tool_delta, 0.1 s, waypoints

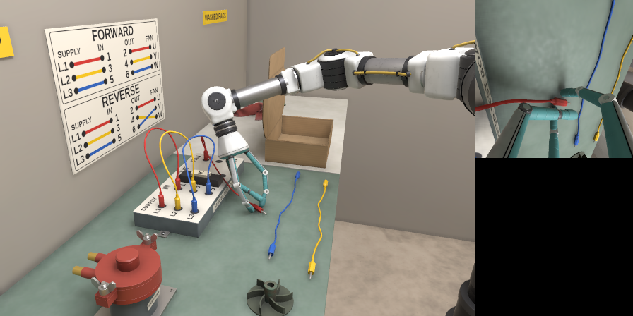R 43 506 850, 34 88 -34, 61 -48 -63, 39, tips 0 38 178, 18 10 200, -17 10 200. Base. Camera 514, 0 40 92, 100 0 0

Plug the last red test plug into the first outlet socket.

R500500500500500500497t500497501i494497499m506496499 B500500500
